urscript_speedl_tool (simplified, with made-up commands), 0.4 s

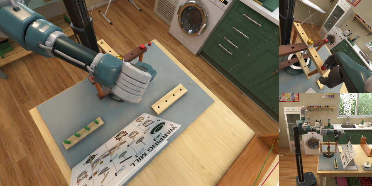R 32 458 252, 2 100 2, 36 -2 93, 32, tips 14 22 125, 21 68 124, 4 69 124, -13 72 122, -28 74 109. Base. Camera 726, 8 91 41, 100 -9 0

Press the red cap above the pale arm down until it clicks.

speedl(in_tool([-0.002, -0.001, -0.015, 0.00, 0.00, 0.00]), a=5)
rq_move(157)
set_thumb([0.000, 0.000, 0.000])
set_index([0.000, 0.003, 0.000])
set_middle([0.000, 0.006, 0.001])
set_ring([0.000, 0.000, 0.000])
set_little([0.000, 0.000, 0.000])
set_base([0.000, 0.000, 0.000])
